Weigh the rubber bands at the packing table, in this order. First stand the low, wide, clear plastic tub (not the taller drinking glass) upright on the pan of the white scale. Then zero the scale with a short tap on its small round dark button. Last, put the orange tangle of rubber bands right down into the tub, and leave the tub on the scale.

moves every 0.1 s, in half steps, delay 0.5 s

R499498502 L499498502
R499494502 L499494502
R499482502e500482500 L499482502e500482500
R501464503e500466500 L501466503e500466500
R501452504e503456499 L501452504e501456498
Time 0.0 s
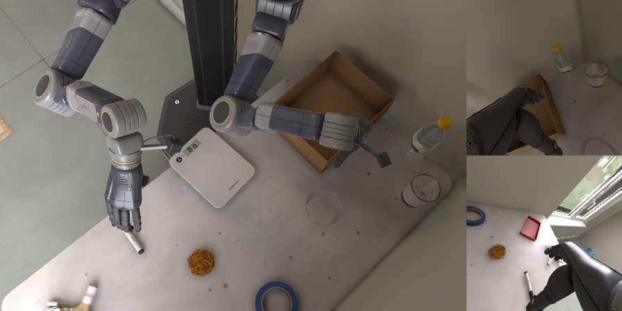C569 R447733309500600500486500401096t515488623i521606624m504606625r487607622l472604602e395721375 L575742347501599489434492425096t515512623i521394624m504394625r487393622l472396602e501733365

R501448504e503456497 L501448504e501454496
R499452502e503458499 L499454502e501456498
R499458502e500458500 L499458502e500460500
R499462502e500460500 L499462502e500462500
R499464502e500464500 L499464502e500464500
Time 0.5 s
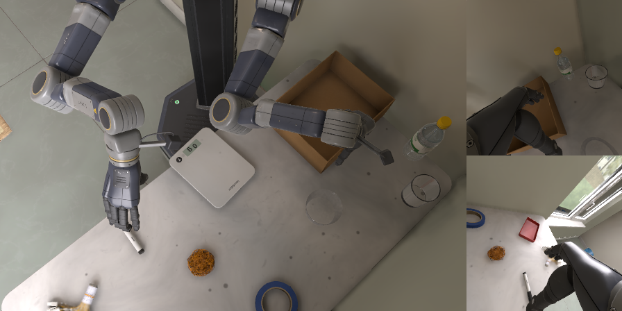C569 R447726309500600500486500401096t515488623i521606624m504606625r487607622l472604602e395714375 L575735347501599489434493425096t515512623i521394624m504394625r487393622l472396602e501726365

R499474502e499470502 L499474502e499470504
R499488502e499484504 L499488502e498484506
hold
hold
hold
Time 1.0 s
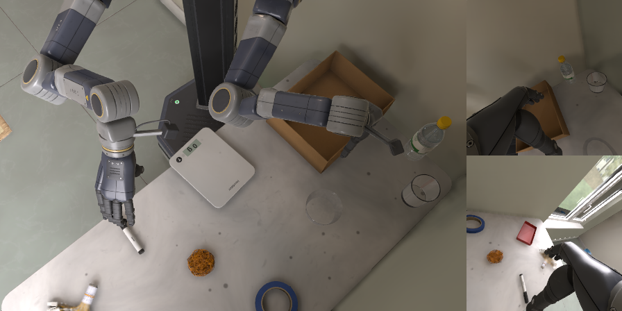C569 R447715309500600500486500401096t515488623i521606624m504606625r487607622l472604602e395704375 L575724347501599489434493425096t515512623i521394624m504394625r487393622l472396602e501717365

hold
hold
Lt500504499i500495498m500498499
Lt498512494i500491495m500491495r500495497l500498499
Lt501519489i500480487m500483489r500490494l499491494
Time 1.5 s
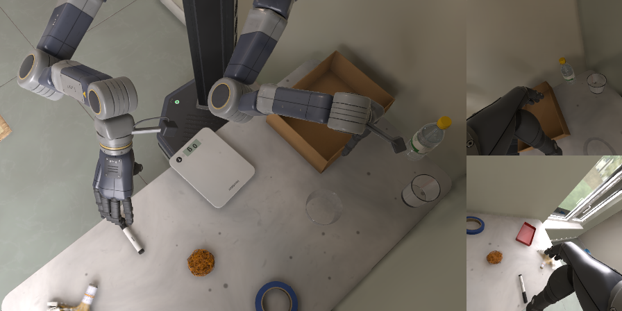C569 R447713309500600500486500401096t515488623i521606624m504606625r487607622l472604602e395701375 L575722347501599489434493425096t515512623i521394624m504394625r487393622l472396602e500713365

Lt502519487i500480485m500481487r500481487l499487490
Lt500513488m500488490r500481486l498482483
Lt502507493i500493492m500491492
Lt499503497r500493494
Lt500501499i500499499l499497496
Rt501500500i500501500
Rt520512503i501507497m500504500r500501500
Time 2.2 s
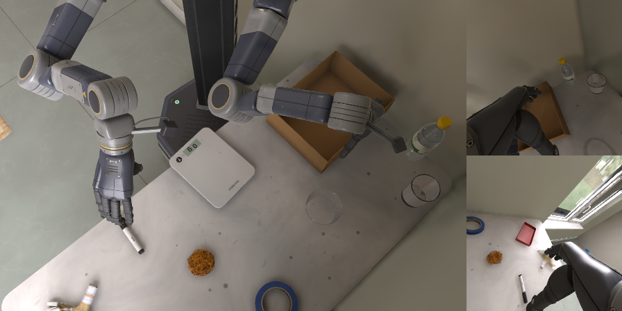C569 R447713309500600500486500401096t515488623i521606624m504606625r487607622l472604602e395700375 L575722347501599489434493425096t515529614i521378615m504379616r487383616l471389597e501713365

Rt550542495i502517492m500514497r499509497l499502499 Lt500500499
Rt559572477i504532479m500534488r498516493l495508495
Rt536590458i505530478m500534485r496530483l491514489
Rt496580455m501529482l490515486
Rt479550470r497520484
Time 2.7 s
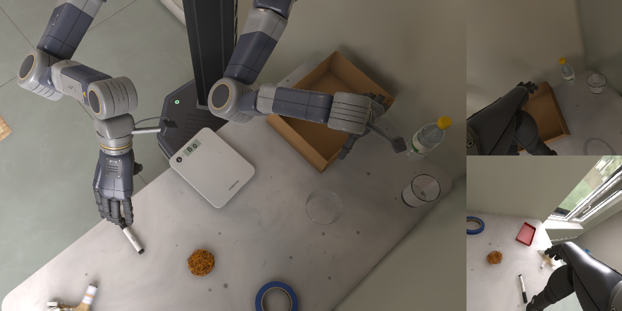C569 R447713309500600500486500401096t515488623i521606624m504606625r487607622l472604602e395700375 L575722347501599489434493425096t515536607i521370607m504370608r487369604l470377585e501713365

Rt483520488i500504495m500508493l496506492
Rt496500501i496491508m499493506r499503497l498502497
Rt496486509i491462522m499454521r501473517l500491507
Rt488472513i491430523m500408505r504422514l506454516
Rt475461507i495428513m502406467r507402477l514425493
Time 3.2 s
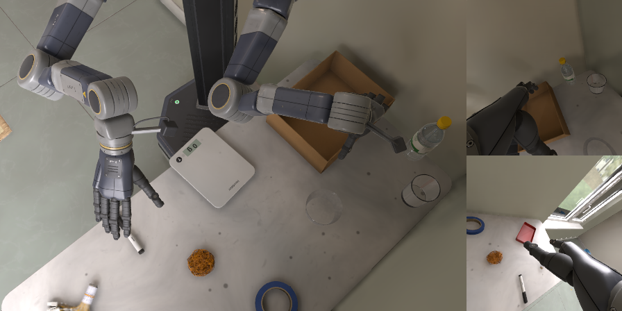C569 R447713309500600500486500401037t571590582i526637605m504647608r484637606l463618592e395700375 L575722347501599489434493425096t515536606i521370607m504370608r487369604l470377586e501713365

Rt468457496i499446500m503439449r506427450l515432465
Ri501474496r504471456l517465457
Rt486482495r501496482l508494475
Rt495495498i501497499r500499494l501499491
Rt499498499i501496499r500500495l501500495 L499500502498502499500t500496505i500506505m500505505r500505505l502505506
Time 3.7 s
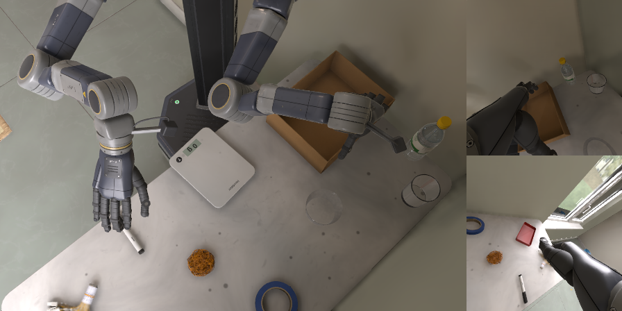C569 R447713309500600500486500401000t552583588i516589628m503582623r485591620l463592606e395700375 L575722347501599489434493425096t515536606i521370607m504370608r487369604l470377585e501713365

Rt498498498i500498499l500501496 L497510497496506499500t500488510i500513510m500512510r500512510l502510510e487504508
L493522491493512495500i500512510m500512510r500512510l502505505e475508517
L489532483490520492500t500491507i500505504m500505504r500506504l501505504e462514529
Rt499500500 L488540479486524491500r500504503e457520538
Ri500502501 L487546476484528490500t500498501i500505502m500503501l499500500e465534547
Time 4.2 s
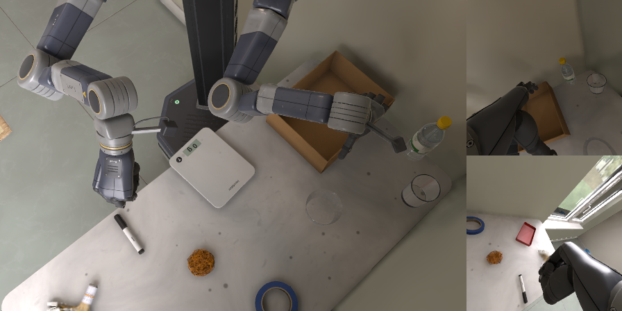C569 R447713309500600500486500401000t523546582i517549625m506543575r490539569l478538563e395700375 L575722347501599489434492425096t515536606i521370607m504370608r487369604l470376585e500713365

Ri500502501 L485550476483530488500t500505496i500503502m500503502e475548555
L486552474483530488500t500501499
L488552475482530490500t500496502i500501500m500501500
L488552475482530490500t500483507i500508503m500504501
L488552475484530490500t500499501i500499500m500500501
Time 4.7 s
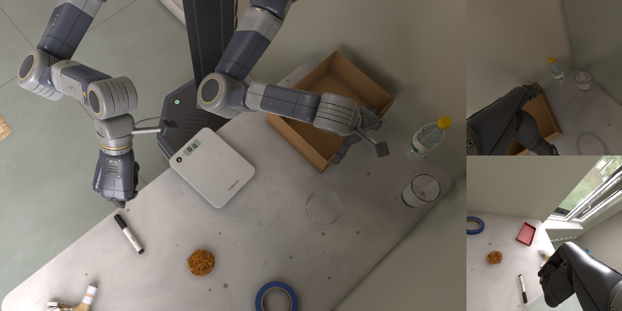C569 R447713309500600500486500401000t522544580i518545624m506543574r490540566l478539559e395700375 L573729342503598481424490436096t515523617i521381616m504380617r487381614l473388597e493716371

L486552474484528490500t500497501i500500501m500501501
L486552474482528490500t500508497i500495498m500498500
L488558473483530488500
L490564473484530490500
L491570476486524493500
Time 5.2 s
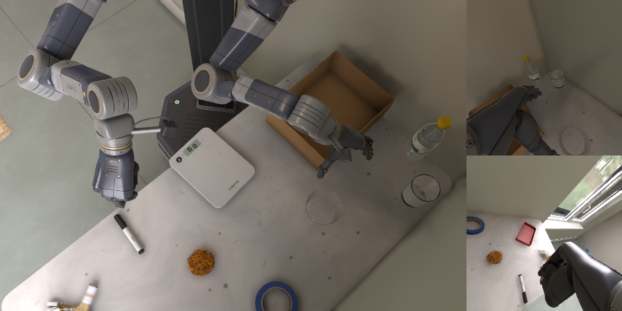C569 R447713309500600500486500401000t521544580i518547624m506543574r490540566l478539559e395700375 L569744334506593464408491463096t515520619i521386619m504384619r487383616l472388597e489731389

L494568481489516494500e536524555
L496552488495508496500
L498534495
L498516499
hold
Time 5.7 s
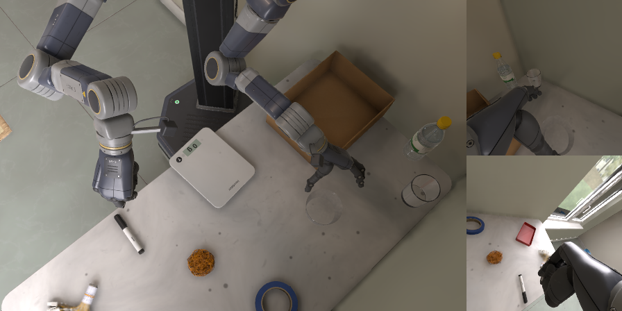C569 R447713309500600500486500401000t521544580i518547624m506543574r490540566l478539559e395700375 L565761325502585448400498493096t515523617i521384618m504383619r487383616l472388597e499748414

hold
hold
hold
hold
hold
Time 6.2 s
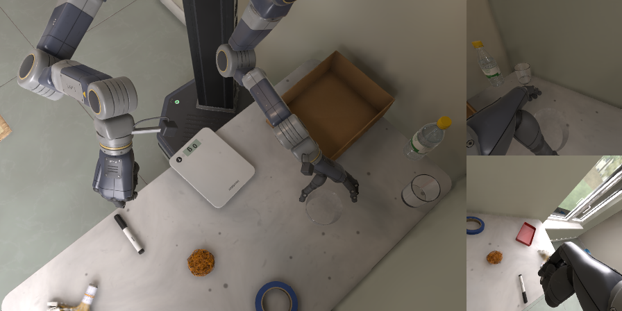C569 R447713309500600500486500401000t521544580i518547624m506543574r490540566l478539559e395700375 L564772322501584445400500499096t515523617i521384618m504383619r487383616l472388597e503749418

L501498504
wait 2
L499502502i500501501m500501501r500502501l500499500
L500514500500502500500t500497501m500501500
L499528497t500493502i500503501m500502500
L499540496t500499500i500501500m500501500
L499546496t500501500
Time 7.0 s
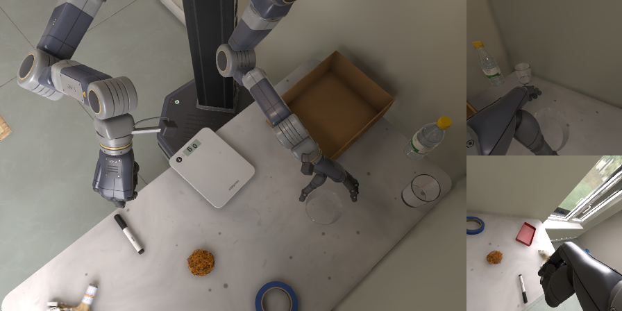C569 R447713309500600500486500401000t521544580i518547624m506543574r490540566l478539559e395700375 L564772322501584445400500499096t515523617i521384618m504383619r487383616l472388597e503749419

L499544496i500499500
L501534496t500498502i500502502m500503503r500505503l500504503
L501526498t500496502i500504503m500504503l500505504
L498520499t500494503i500506503m500505503r500505503l500505504
L499510502t500497501i500502501m500501500r500503502
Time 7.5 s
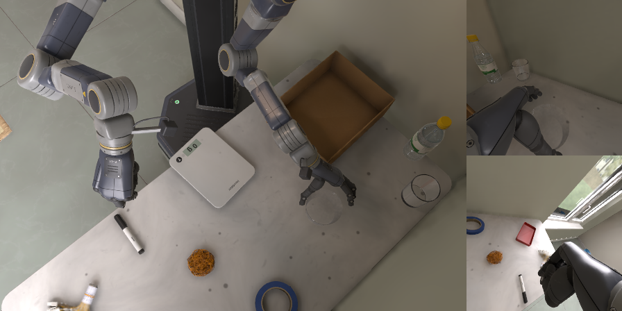C569 R447713309500600500486500401000t521544580i518547624m506543574r490540566l478539559e395700375 L564779321500584445400500500096t515519618i521386619m504385620r487384617l472387596e504750420

L501502503t500494502i500503501m500501500r500502501l500502501
Lt500499501i501500500
Lt500498501i500502501m500502501r500504501l500503502
L499498502t500501500i500502501m500503501
Lt500496502i500504503m500504503r500505501l500503502
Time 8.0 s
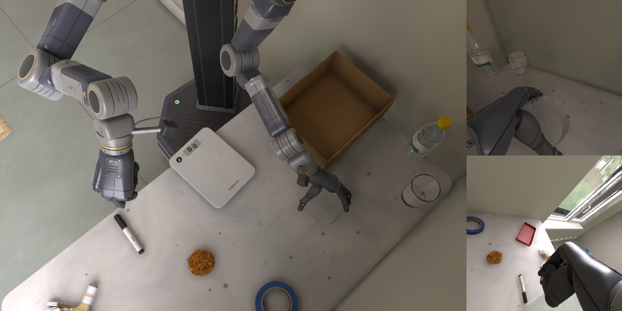C569 R447713309500600500486500401000t521544580i518547624m506543574r490540566l478539559e395700375 L564787320500584445400500500096t515517621i521390622m504389623r488389620l472392600e505750420

Lt500501500i500499500m500504502r500506500l500503502
Lm500504501
Lm500505500r500505500
Lm500506500r500506500l500503502
Lm500506501r500506500l500504502
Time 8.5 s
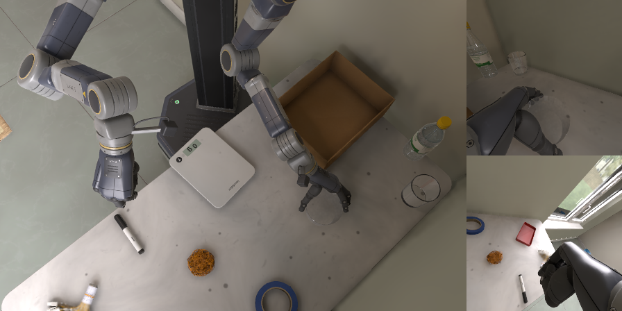C569 R447713309500600500486500401000t521544580i518547624m506543574r490540566l478539559e395700375 L564787320500584445400500500096t515515622i521391623m504392624r488394621l472396602e505750420

Lm500506501r500506500
Lt500498500i500502500m500501500r500497500l500501500
Lt500492503i500505502
Lt499487504i500506502m500501500
Lt500490503m500503500r500499500
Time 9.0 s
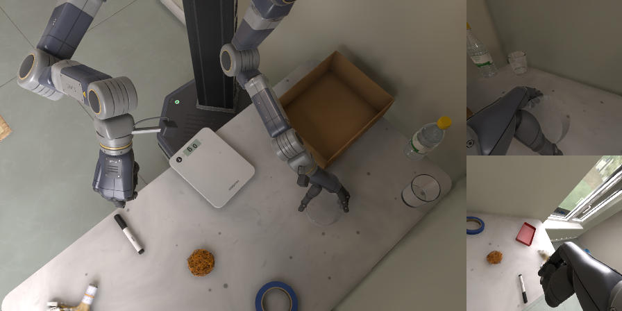C569 R447713309500600500486500401000t521544580i518547624m506543574r490540566l478539559e395700375 L564787320500584445400500500096t515516622i521389622m504399625r488403621l472400605e505750420

Lt499491502i499506502r500501500
Lt500493502m500505500
hold
hold
R497508514496494499500 L498490499500506500500
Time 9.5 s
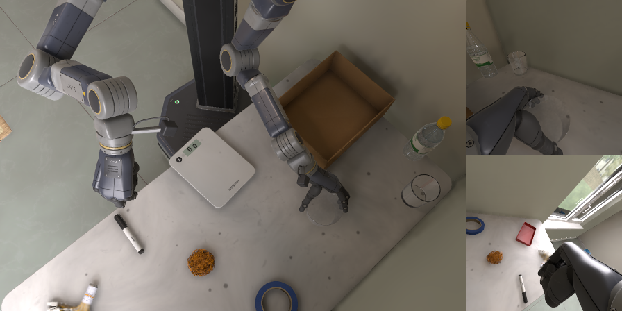C569 R447713309500600500486500401000t521544580i518547624m506543574r490540566l478539559e395700375 L564787320500584445400500500096t515513623i522391623m504399625r488401621l472401605e505750420

R495522526492488497500 L497478497500514500500
R494534536487482495500 L498464495500524500500
R493544546485476495500 L496456494500530500500
R490550554483472494500 L493450491500534500500
R489554556480470495500 L491448489499538502500
R489554556480468495500e463576601 L493448491499538502500
R489554556481468493500e472572611 L489450494498536499500
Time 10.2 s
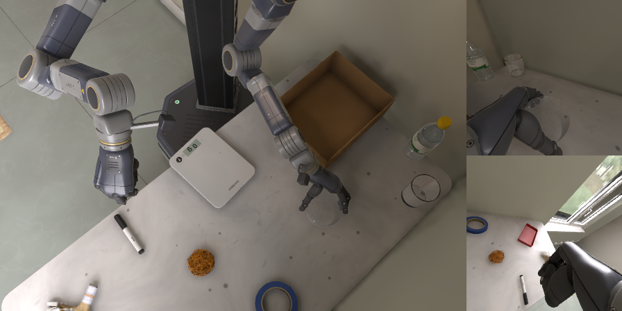C569 R446717313502600495494495400000t521544580i518547624m506543574r490540566l478539559e390708381 L564783318495584446401500510096t515512623i521393623m504400625r488402621l472401605e508751421

R489554556482470492500e487572623 L475454500498538499500t499494502i500504502r500499500
R489554556481470493500 L459460509500538500500
R489554556481470493500 L436474525500534500500
R489554556483470494500 L417488537500532500500i500507502m500502501
R490554554480468495500e500510616 L411496543498528499500
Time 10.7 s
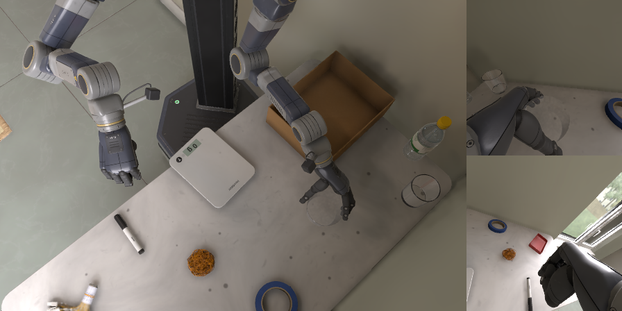C569 R444730326510597480519478404000t521544580i518547624m506543574r490540566l478539559e381725400 L561771316478584450408499540096t515512623i521393623m504400625r488402621l472401605e512752419

R491552552480470495500e477482602 L410502545497522501500
R487550549483474494500e462462578 L410506547499522502500t500494501i500504501r500501500
R488546542487476495500e461460557 L407508548502522501500
R490536530491482497500e474470533 L405506548502522501500
R493522519492488497500e487482519 L408506546499522502500t501493503i499506503m500507500r500502500l500503502
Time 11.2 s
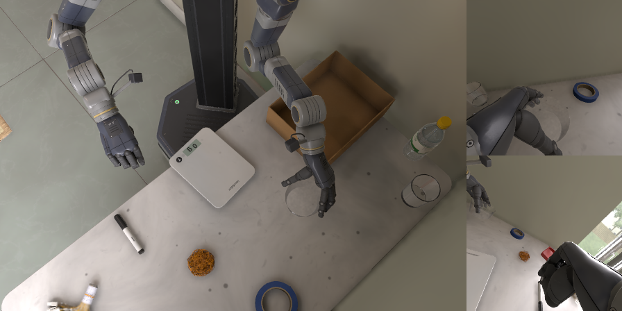C569 R442745340524591467543460419000t521544580i518547624m506543574r490540566l478539559e383742436 L544763322463584460426500567096t514514622i521392623m504400625r488401621l472401605e522754427

R496510511 L410506547499522502500
L407506548500522500500
L407508548500522500500t500489503i500507503m501505500r500502500
L412512546500520500500
L428528537500518500500e513500487
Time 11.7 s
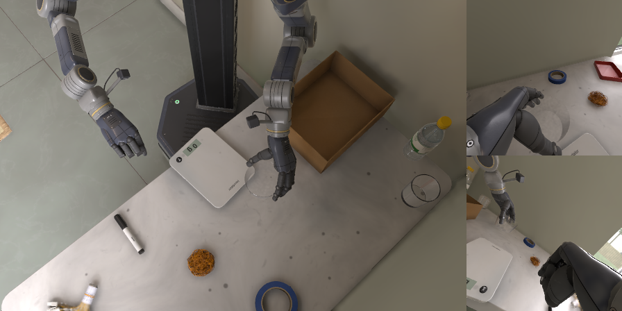C569 R440757351535585461557448436000t521544580i518547624m506543574r490540566l478539559e376734456 L518765335456584468442500581096t515511623i521394623m504401626r488402621l472401605e550749443

L446544528500514500500i499507502m500503500r500502500e514498490
L471544517e510496497
L489534507501502503500e506496500
L499518504t500490503i499504501r500500501e504498501
hold
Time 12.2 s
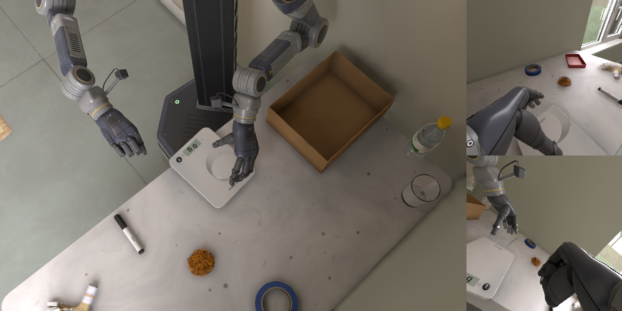C569 R439758351536585461557447438000t521544580i518547624m506543574r490540566l478539559e375733457 L491770348450584478460501592096t515513623i522394624m504403626r488405621l472404607e557747442

L502500501
hold
hold
hold
R503498503
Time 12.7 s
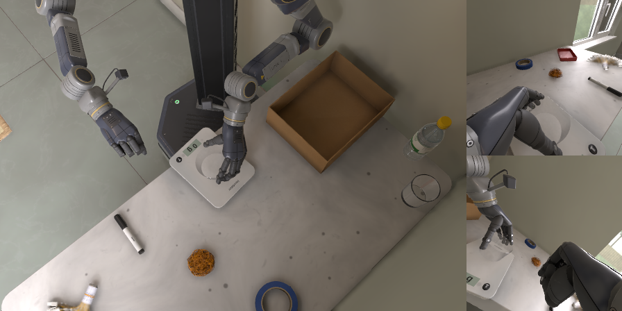C569 R440758351536585461557447438000t521544580i518547624m506543574r490540566l478539559e375733457 L487777351449583480463500593096t515514622i522395624m503403626r488406622l472404607e558746442

L502498501
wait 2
Lt501489504i498503501m501502500r500499500
hold
L501508503
L501522503499502497500m501504500
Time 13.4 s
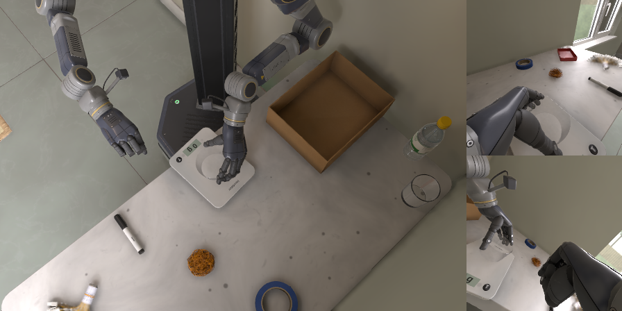C569 R440757352536585461557447438000t521544580i518547624m506543574r490540566l478539559e375733457 L487777350449583480463500593096t515514622i522395624m503403626r488406622l472404607e558746442

L501528503
L500522500
L500514500t500496501i500503501m500502500
L501506503t500499500i500501500m499500500
Lt500501499i500499499m500498500r500498500l500499499
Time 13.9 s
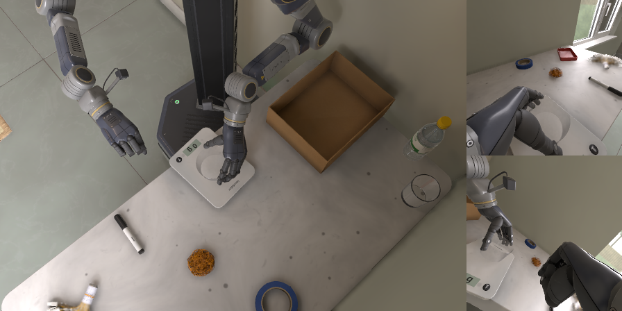C569 R440757352536585461557447438000t521544580i518547624m506543574r490540566l478539559e375733457 L487779350449584480463500593096t516511623i520394624m504402626r488405622l472404607e558746442

Lt500502499i499496498m500497500r500497500l500497499
Lt500503498i499492496m500496500r500495500l500496498
Lt500507496i499491494m500487496r500488498l499489494
Lt499509494i499490493m500486495r500484495l500487492
Lt499506496i500495495r500486495
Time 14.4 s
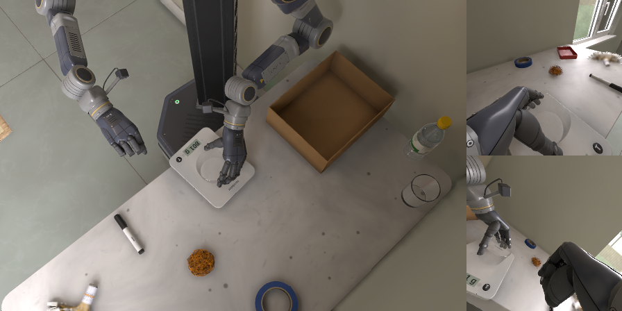C569 R440757352536585461557447438000t521544580i518547624m506543574r490540566l478539559e375733457 L487782350449584479464501593096t516513622i521393624m504402626r488405622l472404607e559746442

Lt500501499i501499499m500495497r500492496l500492495
Lt496498501
Lt500498502
Lt498499501i500501501l499496497
Lt502500500
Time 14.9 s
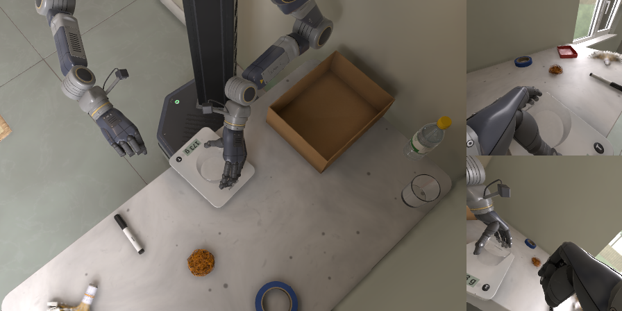C569 R440757352536585461557447438000t521544580i518547624m506543574r490540566l478539559e375733457 L487783350449584480464501593096t516522617i520384618m504388622r488390619l473396602e559746442

hold
hold
hold
L501480503t500505498i500496497m500495497r500495497l500495496
L503456503t500505497
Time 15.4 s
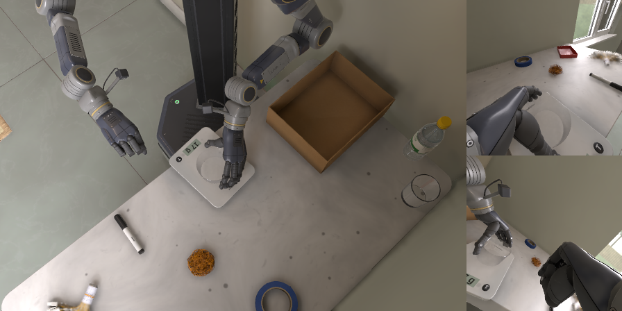C569 R440757352536585461557447438000t521544580i518547624m506543574r490540566l478539559e375733457 L487783350449584480464500593096t514521618i521385619m504385620r488385617l472389598e559746442

L507430505t499504497
L509414499l500498498e488508492
L511418474500498500500t500501500
R503500503 L510436446
R514508509e488490498 L510470421499498502500
R526520515e479482493 L512502405499496502500
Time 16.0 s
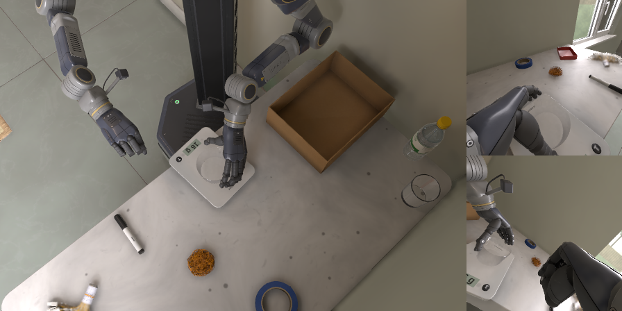C569 R440757352536585461557447438000t521544580i518547624m506543574r490540566l478539559e375733457 L487778351449584480464500593096t515524617i521383617m504382618r488381615l472385595e558746442

R545532524e479482488 L512516396497496501500
R557544530e493494491 L512516396497496501500
R559558531e501504485 L512518398497496501500
R553570525e508514482 L512518396497494501500
R540572514e500506468 L512518396t500500499
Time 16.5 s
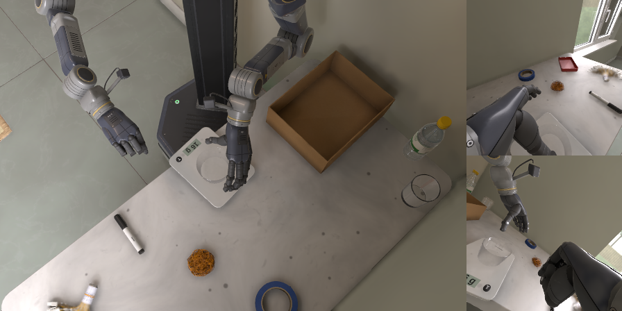C569 R441758352536585461557447438000t521544580i518547624m506543574r490540566l478539559e374733457 L490761340449584480463500593096t515526616i521381616m504380617r488380614l472385594e543752436

R524566504500498500500e480488440 L509522400498496499500
R510552501e469476430 L500532413498494499500
R503536499e476478441 L489540433
R504514501500500500500e488486466 L486538461498498499500
L487530483
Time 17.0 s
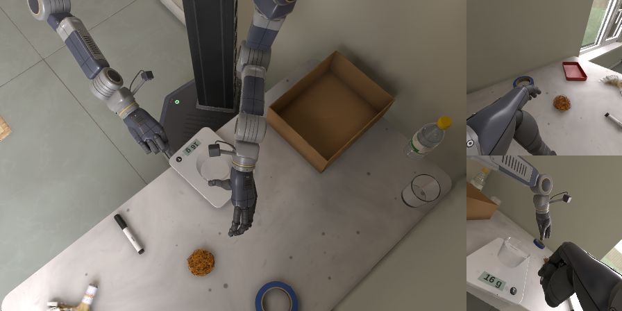C569 R455773359536585461557447438000t521544580i518547624m506543574r490540566l478539559e372732454 L493766311448582477460500591096t515526616i521381616m504380617r488380614l472385594e513753420

L492516497
L497504501
hold
hold
R502512501 L502500501
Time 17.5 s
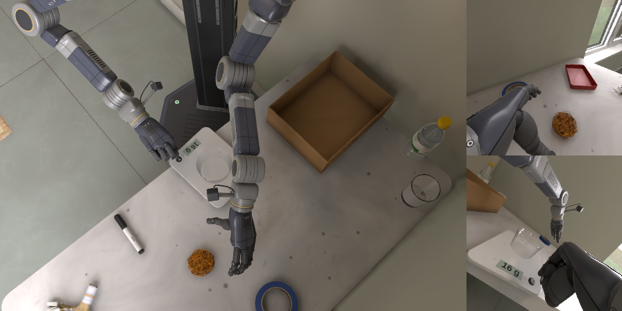C569 R458785359536585461558447438000t521544580i518547624m506543574r490540566l478539559e367728440 L491774290448582476457499590096t515526615i521381616m504380617r488380614l472384594e502746404

R504524501
R502528501
R502528501
R501526503
R501520503
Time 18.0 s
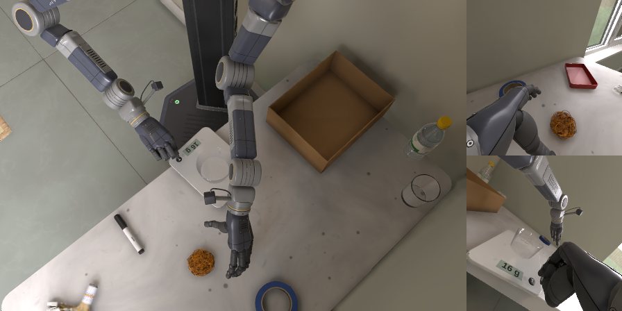C569 R458785359536585461558447438000t521544580i518547624m506543574r490540566l478539559e367728440 L490776289448582475457500590096t515526615i521381616m504380617r488380614l472384594e502746403

R501502503
R502484501501500503500
R503466499i500499500
R501454503 L501498503
R501442504
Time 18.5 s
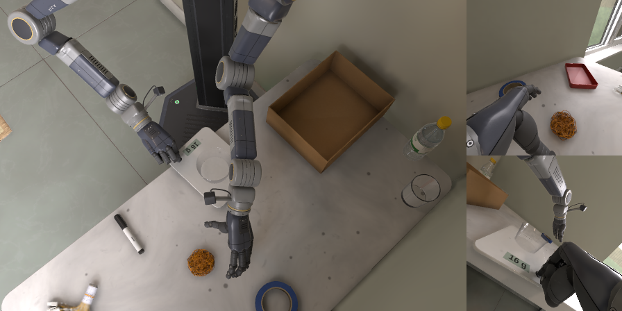C569 R458791359537584461557446438000t521544580i518548624m506543574r490540566l478539559e367726432 L490776289449582475457500590096t515526615i521381616m504380617r488380614l472384594e502746403

R497428503e553544599
R478422503e515504556
R454424503e469464521
R439436504e439432500
R430454506e446432509
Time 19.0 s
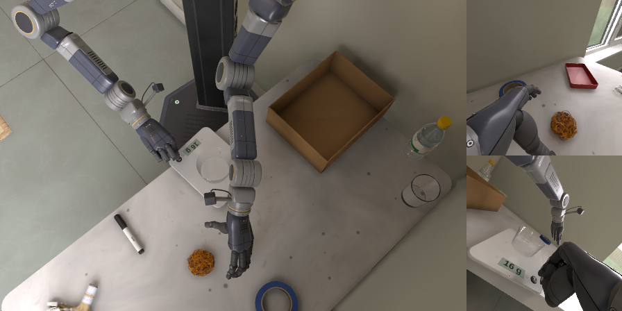C569 R458784359536585461558447438000t521544580i518547624m506543574r490540566l478539559e371732447 L490777289449582475457500590096t515526615i521381616m504380617r488380614l472384594e502746404

R430464506e476456532
R434468507e504484550
R442472508e513496547
R456482506e510498531
R473490504
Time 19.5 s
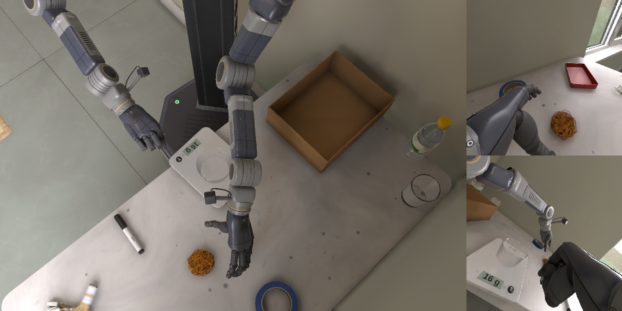C569 R449766360536585461558447438000t521544580i518547624m506543574r490540566l478539559e367726455 L490777289448582475457500590096t515526615i521381616m504380617r488380614l472384594e502746403

R489496501
hold
hold
hold
hold
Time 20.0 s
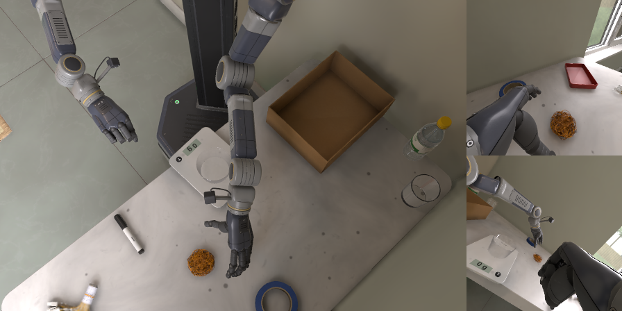C569 R431758361536585461558447438000t521544580i518547624m506543574r490540566l478539559e367720466 L490776289449582475457500590096t515526615i521381616m504380617r488380614l472384594e502746404

hold
Lt500499501i499501501m500504501
Lt502496504i497505504m500524502r500514504l500503503
Lt501492506i495510506m501562486r500555498l502532513
Lt500488507i495512507m502567466r501574474l505566500
Lt501490505m502547459r502562450l507571470
Lt500493502m502519470r502529455l505545454
Lt500497501m501505486r501507477
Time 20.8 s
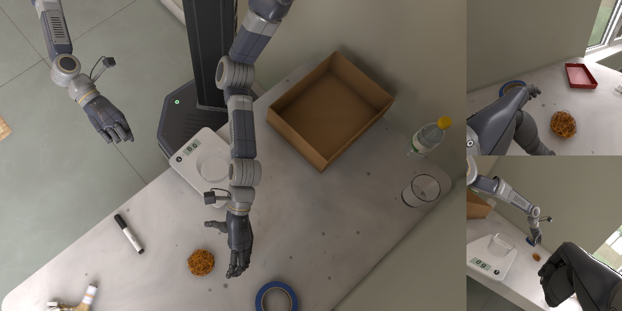C569 R430758361536585461558447438000t521544580i518547624m506543574r490540566l478539559e367720466 L490777289449582475457500590096t515525615i521381616m504382618r488380614l472384594e502746404

Lr501500496
Lm500501497r500500498l500499496
hold
Lr500500498
Lr500500498
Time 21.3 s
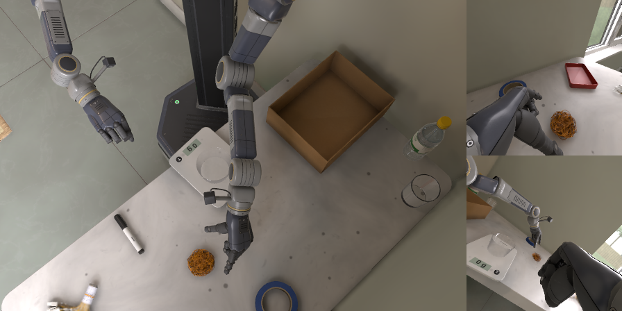C569 R430758361536585461558447438000t521544580i518547624m506543574r490540566l478539559e367720466 L490777289449582475457500590074t516513623i515394623m506455578r489460570l479462568e502746404

Lr500500499
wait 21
L489508494t500493501i500507502
L477520488
L467532484t500496501i500508502
L463538483t500494502i500509502m500500499r500500498l501500498
L469536485t500501500i500501500m500500501r501500500l501500500
L478532490t500497501i500504501m500500499r500500499l501500499
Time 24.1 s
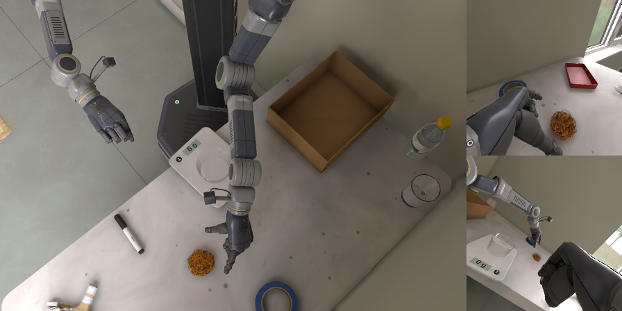C569 R430758361536585461558447438000t521544580i518547624m506543574r490540566l478539559e367720466 L490777289449582475457500590072t516512623i515394624m506456574r490460566l478461560e502746404

L487528495t500501499i500499499m500500501r500500501l500500501
L492524497t500497499i500502499
L496512499t500498499
Lt499497499
Lt500496501i500504501m500500499r500500499l500500499
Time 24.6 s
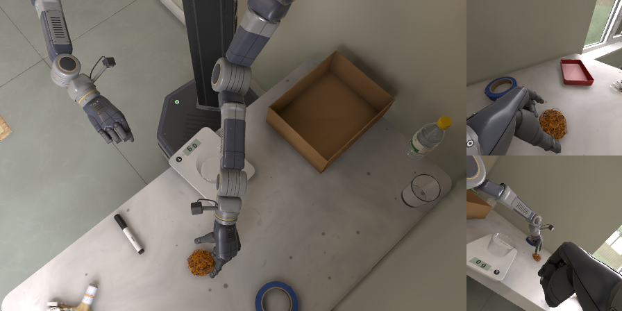C569 R430758361536585461558447438000t521544580i518547624m506543574r490540566l478539559e367720466 L481786284449582476457500590059t516504625i515405626m506456574r490460566l479461559e499743399

Lt500496500i500505500m500500499r500499500l501500500
Lt500495500m500500499r500499500
Lt500497500m500500501r500500501
Lt500496500i500504500m500500501
Lt500496500i500505500
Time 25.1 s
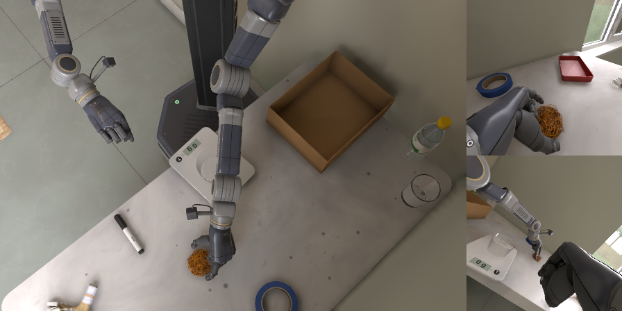C569 R430758361536585461558447438000t521544580i518547624m506543574r490540566l478539559e367720467 L479790283449582475457500590054t515500624i515407625m506456574r490460566l478461560e499742398

Li500505500
Lt500498500i500503500r500500499
Lt500493500i500508500m500500498r500500498l500500498
Lt500488500i500513500m500500497r500500497l500500497
Lt500486500i500514500r500500497
Lt501485499i501514499m500500497r500500497l501500497
Li501514499m500500497r500500497
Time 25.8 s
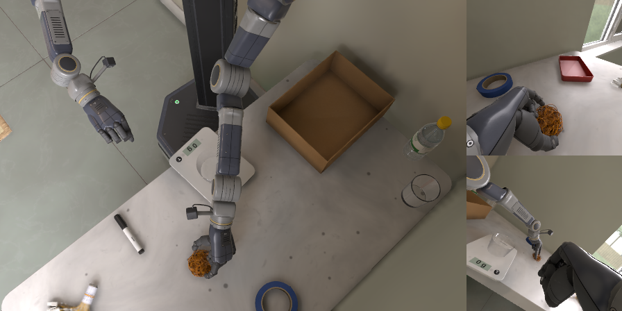C569 R430758361536585461558447438000t521544580i518547624m506543574r490540566l478539559e367720467 L479790283449582475457500590045t515495624i515414625m506456575r490460566l479461560e499742398

Lm500500497r500500497l501499498
Lm500500497r500500497l500500498
hold
L502496501t500488500m500500497r500499497l500500498
L502482501
L502460501m500500497l500499498
